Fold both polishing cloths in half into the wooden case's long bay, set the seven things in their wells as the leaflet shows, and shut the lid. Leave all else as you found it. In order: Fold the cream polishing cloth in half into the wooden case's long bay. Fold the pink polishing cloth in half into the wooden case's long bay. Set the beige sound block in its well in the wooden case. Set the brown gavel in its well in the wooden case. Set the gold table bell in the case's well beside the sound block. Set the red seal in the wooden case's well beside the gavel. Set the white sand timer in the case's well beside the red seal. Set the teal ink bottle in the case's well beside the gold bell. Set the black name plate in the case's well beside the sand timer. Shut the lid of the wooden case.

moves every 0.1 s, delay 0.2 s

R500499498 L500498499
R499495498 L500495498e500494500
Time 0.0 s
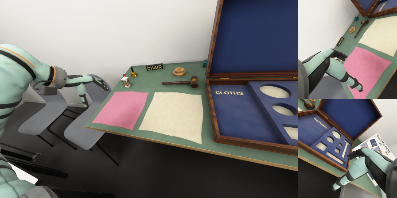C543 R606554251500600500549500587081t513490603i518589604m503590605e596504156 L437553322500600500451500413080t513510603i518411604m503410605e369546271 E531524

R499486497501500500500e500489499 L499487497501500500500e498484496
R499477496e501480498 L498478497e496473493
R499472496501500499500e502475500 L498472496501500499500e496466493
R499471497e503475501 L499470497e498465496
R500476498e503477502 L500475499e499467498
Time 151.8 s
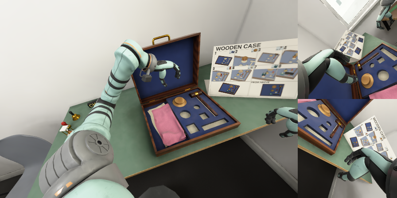C543 R593594296512599497507502600036t513515605i518564605m504564605e606523207 L513561343524597511412526460048t512492605i518430605m503430605e431578335 E546533

R500499498
hold
hold
B500501503
B498503511
B496507524
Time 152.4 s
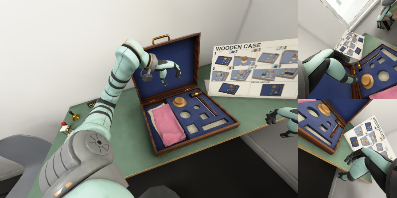C543 R594594296512599497507502600036t513515605i518564605m504564605e606523207 L513561343524597511412526460048t512492605i518430605m503430605e431578335 E546533

B494510537
B493513548
B491516557
B489518564
B488519571
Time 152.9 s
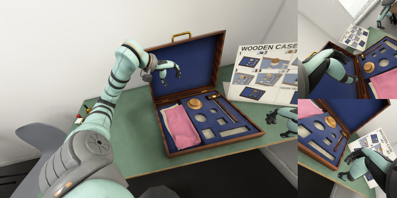C543 R593594296511599497507502600036t513515605i518564605m504564605e606523207 L513561343524597511412526460048t512492605i518430605m503430605e431577335 E546533

B488520574
B488520575
B487520574
B488519571
B489517565
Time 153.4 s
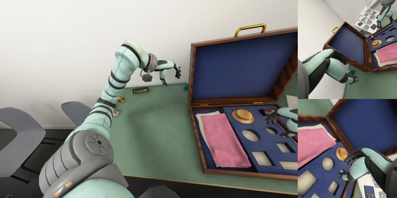C543 R594594296512599497507502600036t513515605i518564605m504564605e606523207 L513562343524597511412526460048t512492605i518430605m503430605e431578335 E546533

B491515558
B493513548
B494510537
B496507525
B498504512
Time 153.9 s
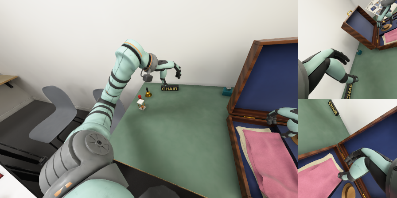C543 R594594296512599497507502600036t513515605i518564605m504564605e606523207 L514562343524596511412526460048t512492605i518430605m503430605e432577335 E546533

B500502507
B501504513
B502508526
B502512538
B502516549
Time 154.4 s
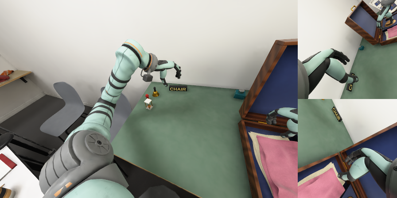C543 R593594296511599498507502600036t513515605i518564605m504564605e605523208 L513561343523597511412526460048t512492605i518430605m503430605e430578336 E546533

B502519559
B502520566
B503522571
B503523574
B503524576
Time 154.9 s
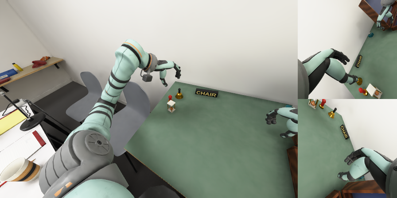C543 R594594296512599497507502600036t513515605i518564605m504564605e606523207 L513561343524596511412526460048t512492605i518430605m503430605e431578335 E546533

B503523574
B502522570
B502520565
B502518556
B502515546
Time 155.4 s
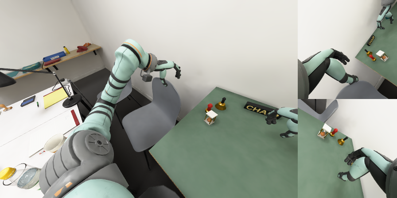C543 R594594296512599497507502600036t513515605i518564605m504564605e606523206 L513562343524596511412526460048t512492605i518430605m503430605e431577334 E546533

B502511535
B501507524
B500503511
hold
hold
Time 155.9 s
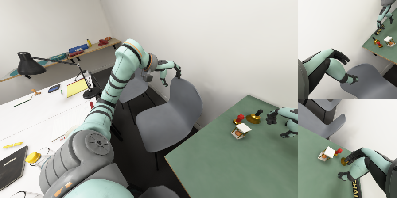C543 R594594296512599497507502600036t513515605i518564605m504564605e606523206 L514562343524596511412526460048t512492605i518430605m503430605e432577334 E546533

hold
hold
hold
hold
hold
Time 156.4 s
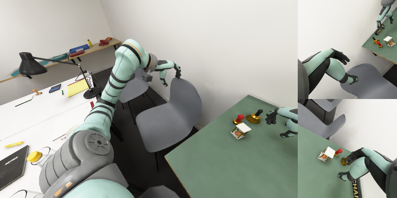C543 R594594296512599497507502600036t513515605i518564605m504564605e606523207 L513562343524597511412526460048t512492605i518430605m503430605e431578335 E546533

hold
E490500
E468501
E438501
E407502
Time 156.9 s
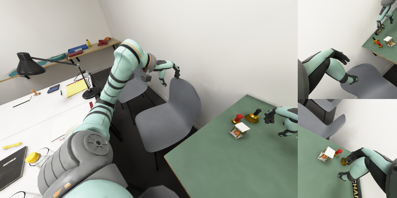C543 R591594300512599498503502600036t513515605i518564605m504564605e607523212 L509561344523597512414526456048t512492605i518430605m503430605e427577332 E544533

E380502
E359503
E346503
E342503
E347503
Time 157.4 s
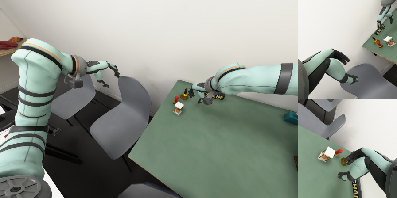C549 R532593341511599505443502582036t513515605i518564605m504564605e597522278 L440560327512596523456526414048t512492605i518430605m503430605e380576270 E507534

E360502
E381502
E410502
E443501
hold
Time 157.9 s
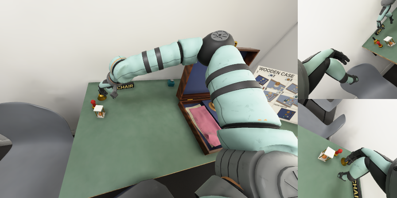C546 R451593335505599511403502526036t513515605i518564605m504564605e541522330 L390561265494597525523526406048t512492605i518430605m503430605e382577183 E465535

hold
hold
hold
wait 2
R490503505500504501500
R477507513499509502500
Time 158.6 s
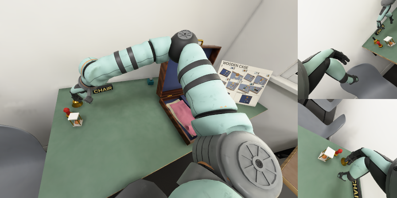C545 R441594330504599511401502516036t513515605i518564605m504564605e531523334 L387561254491597525532526409048t512492605i518430605m503430605e387577171 E459535

R462508522498512502500
R453507528496514502500
R456505531495509503500
R465502529495503504500
R479502522496501503500
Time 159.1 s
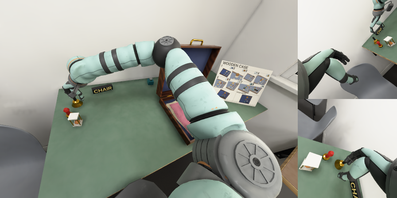C545 R423598340504600505406502533036t513515605i518564605m504564605e513532330 L387561254491597525532526409048t512492605i518430605m503430605e388577172 E459535

R490504513498500502500
R497502505
R500500501
R501498500500500501500
hold
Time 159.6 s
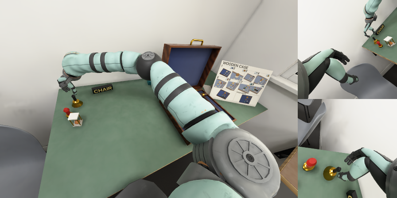C545 R414600348501600500406501534036t513515605i518564605m504564605e508540328 L387561254491596525532526409048t512492605i518430605m503430605e388577171 E459535

hold
hold
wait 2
R502507500
R501516501
R501520500
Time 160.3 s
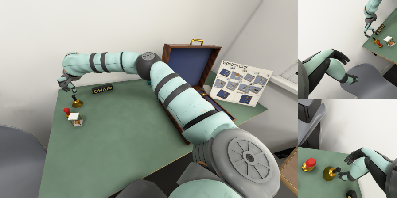C545 R414600348500600500406500534036t513515605i518564605m504564605e508541329 L387561254491596525532526409048t512492605i518430605m503430605e388577171 E459535

R501518499
R502513500e496507497
R502509500e496505497
R502503499e497505498
hold
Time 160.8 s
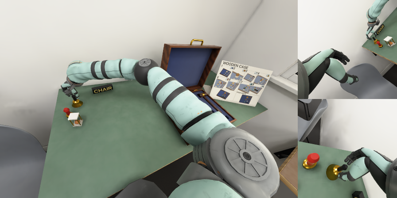C545 R414610349500600500406500534036t513515605i518564605m504564605e506545328 L387561254491597525532526409048t512492605i518430605m503430605e388577171 E459535

hold
R501499499
hold
Rt500504500i500497500m500497500
Rt500509500i500492500m500491500
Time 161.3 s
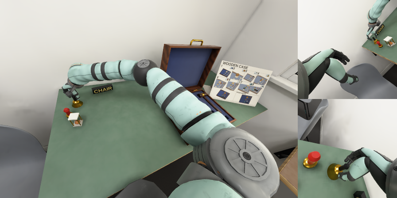C545 R414611349500600500406500534036t513515605i518564605m504564605e506546328 L387561254491597525532526409048t512492605i518430605m503430605e388577171 E459535

Rt500513500i500488500m500488500
Rt500512500i500488500m500488500
Rt500503499i500498499m500499499
Rt500507498i500496499m500498499
Rt501508497i500495498m500498499
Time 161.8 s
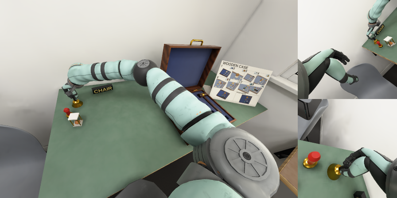C545 R414611349500600500406500534011t513527605i518551605m504551605e506546328 L387561254491596525532526409048t512492605i518430605m503430605e388577171 E459535

Rt500504499i500497500m500498500
hold
Ri499497499
Rm500499500
Rt501503499i500496499
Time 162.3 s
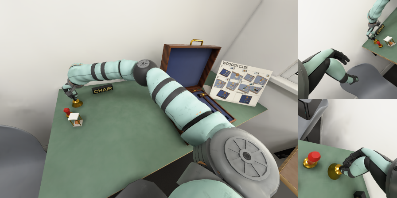C545 R414611349500600500406500534009t513529604i518551605m504550605e506546328 L387561254491596525532526409048t512492605i518430605m503430605e388577171 E459535

Rt501504499
R502496499t501505499i500496499
R502488499
R502481499500500501500t501506499m500499500
R506481498499498505500t501506498i499495498m500498499
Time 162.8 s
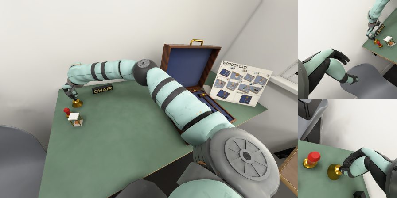C545 R414609349500600500406500534009t513529604i518550605m504550605e506545328 L387561254491597525532526409048t512492605i518430605m503430605e388577171 E459535

R512486498496496509500t501507498
R525496496492491516500t501508498i499494498m500498499
R541505494489486522500t501509497i500493498
R557504494488484524500
R567499495490484522500i500492498m500497499
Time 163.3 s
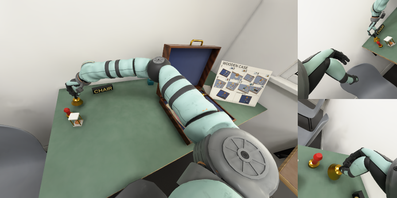C545 R423606347478597489404481522008t513530604i518550605m503549605e526548337 L387561254491596525532526409048t512492605i518430605m503430605e388577172 E459535

R571493496493486517500
R572490497495488513500
R570488497496490509500
R569487498497492507500e558512481
R568487498498494505500e554512477
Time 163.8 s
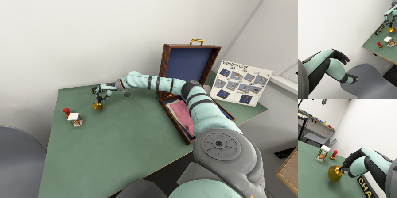C545 R459602344457585470410456504007t512530604i518550605m503549605e567567335 L387561254491596525532526409048t512492605i518430605m503430605e387577171 E459535

R567488499499496503500e550513473
R561489500500498501500e542511473
R557490500501500500500e537509472
R558491500501501499500e535511469
R561491501501502498500e532515466
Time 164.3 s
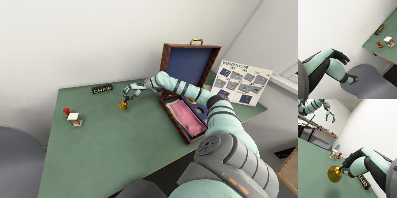C546 R493596344454583469413451500007t512530604i518550605m503549605e594571320 L387561254491596525532526409048t512492605i518430605m503430605e387577171 E459535

R565492502502505497500e531514463
R569492503503507496500e532504461
R570493503503508494500e531491463
R569494504503510492500
R569495504503511491500t503509497m500498499
